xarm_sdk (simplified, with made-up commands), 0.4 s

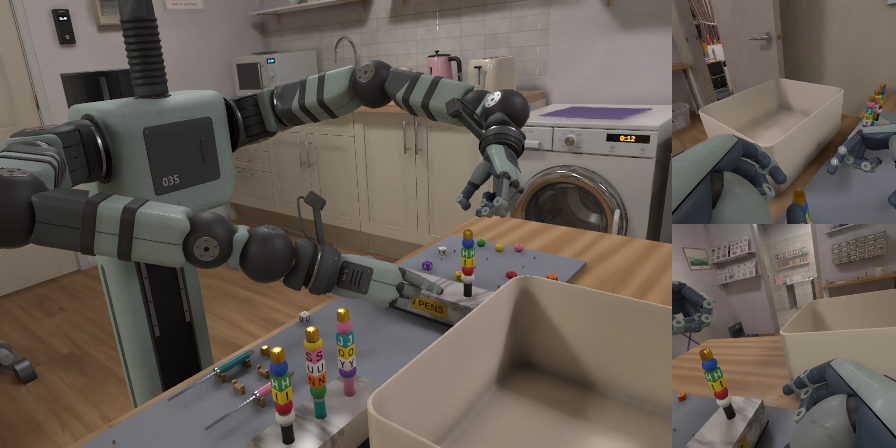R 629 13 103, 3 87 -49, 100 -3 1, 46, tips 13 0 102, 13 81 105, 5 36 62, -8 34 55. L 658 123 172, -32 -60 -73, -88 47 1, 12, tips 14 -22 91, 14 -57 92, 5 -37 63, -8 -34 56. Base. Camera 1002 -510 410, -66 68 -32, 74 67 -8
right.set_servo_cartesian([628.8, 12.9, 102.6, 179.4, -60.6, 89.0])
right.set_gripper_position(484)
right.move_thumb(12.9, 0.2, 102.3)
right.move_index(12.5, 80.9, 105.5)
right.move_middle(4.9, 36.5, 62.1)
right.move_ring(-8.2, 34.1, 55.2)
left.set_servo_cartesian([657.7, 122.8, 171.7, 179.4, -43.0, -117.3])
left.set_gripper_position(131)
left.move_thumb(14.0, -21.8, 90.5)
left.move_index(14.3, -57.0, 91.6)
left.move_middle(5.2, -36.6, 62.7)
left.move_ring(-8.2, -34.0, 55.8)
base.move(0.0, 0.0, 0.0)

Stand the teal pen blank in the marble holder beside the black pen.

right.set_servo_cartesian([560.0, -81.3, 81.4, 179.8, -45.4, 89.5])
right.set_gripper_position(239)
right.move_thumb(13.6, 17.3, 90.8)
right.move_index(13.1, 63.9, 91.7)
right.move_middle(4.7, 36.4, 61.7)
right.move_ring(-8.2, 34.1, 55.3)
left.set_servo_cartesian([576.4, 186.0, 193.4, 179.6, -33.4, -116.4])
left.set_gripper_position(133)
left.move_thumb(14.0, -21.4, 90.4)
left.move_index(14.2, -57.1, 91.6)
left.move_middle(5.1, -36.7, 63.1)
left.move_ring(-8.2, -34.0, 56.1)
base.move(0.0, 0.1, 0.0)
